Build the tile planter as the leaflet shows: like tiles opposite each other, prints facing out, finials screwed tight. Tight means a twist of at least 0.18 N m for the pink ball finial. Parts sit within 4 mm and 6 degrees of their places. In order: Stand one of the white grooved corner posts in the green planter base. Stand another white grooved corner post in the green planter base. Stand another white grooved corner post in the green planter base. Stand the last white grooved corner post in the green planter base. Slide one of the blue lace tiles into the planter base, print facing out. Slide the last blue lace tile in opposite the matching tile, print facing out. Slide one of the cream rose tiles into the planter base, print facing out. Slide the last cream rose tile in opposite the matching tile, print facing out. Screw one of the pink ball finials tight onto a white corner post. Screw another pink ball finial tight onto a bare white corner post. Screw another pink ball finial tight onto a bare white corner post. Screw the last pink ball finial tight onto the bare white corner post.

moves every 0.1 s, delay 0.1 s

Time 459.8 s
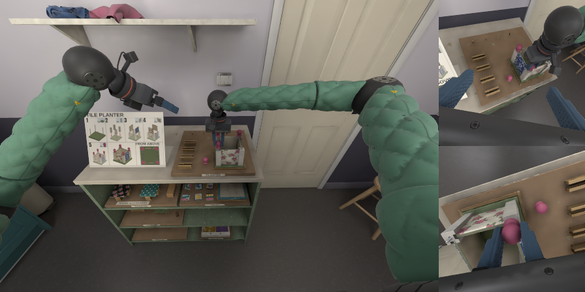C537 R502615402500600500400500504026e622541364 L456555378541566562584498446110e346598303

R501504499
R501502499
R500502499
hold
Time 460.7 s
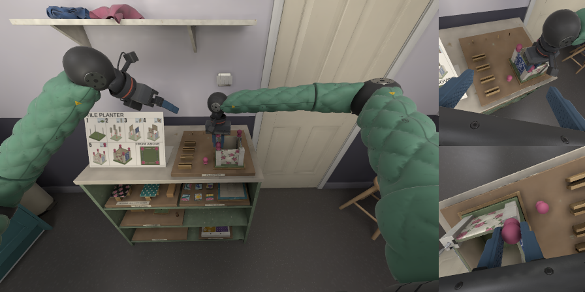C537 R503616402500600500407500537026e622542364 L456555378541566562584498446110e346598303

R500502500500552500500e494501503
R500502500501553500500
R500502500501553500500e496500502
R500502500501553500500
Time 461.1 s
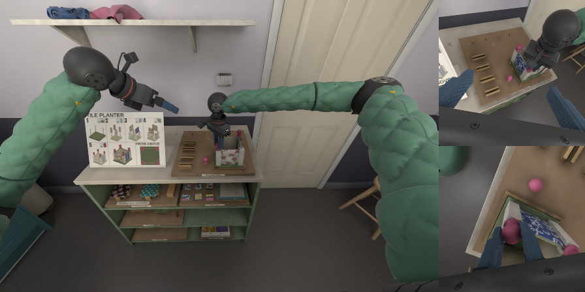C537 R502616402500600499461500592026e621540365 L456555378541566562584498446110e346598303

R500502500501553500500
R500502500501553500500e494501503
R500502500501553500500
R500502500501552500500e496499502
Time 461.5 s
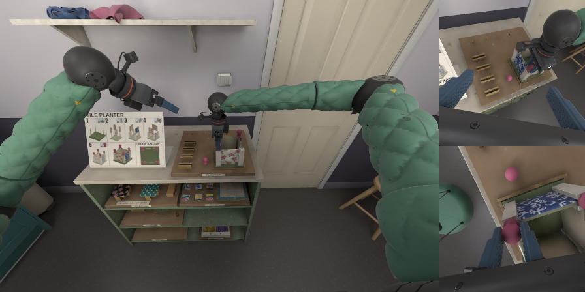C537 R502616402500600500530500595026e621540365 L456555378541566562584498446110e346598303

R500502500500553500500
R500502501500553500500
R500502501501552500500e493499503
R500502501501553500500
